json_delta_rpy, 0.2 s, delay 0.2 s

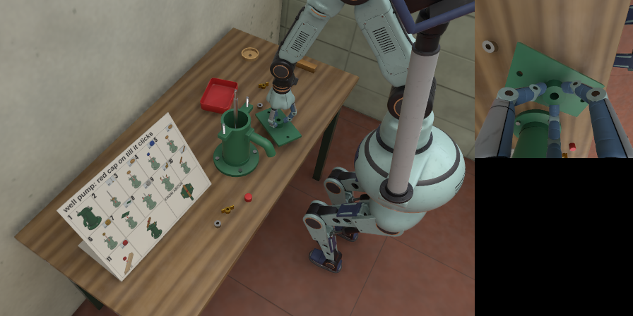R 335 69 793, -1 0 -100, -84 54 1, 30, tips 0 -22 146, 19 10 146, -21 13 146. Base. Camera -79 982 1897, 32 -50 -80, -84 -54 0

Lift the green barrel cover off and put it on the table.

{"arm": {"position": {"x": 0.1, "y": -0.1, "z": -8.2}, "rotation": {"roll": -0.2, "pitch": -0.5, "yaw": 0.2}, "grip": 0.10}}
